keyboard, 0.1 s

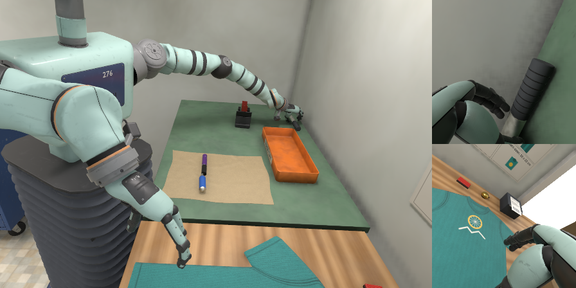R -66 320 275, 0 100 0, 87 0 -49, 81, tips 13 -10 103, 18 89 104, 3 90 105. L 415 518 1219, 26 86 45, -95 31 -4, 37, tips 11 -15 105, 18 -65 105, 4 -65 106. Base. Camera 1357, 3 49 87, 100 -6 0

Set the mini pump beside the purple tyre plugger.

L> x7 thumb 0 -4 0 index 0 3 1 middle 0 3 0
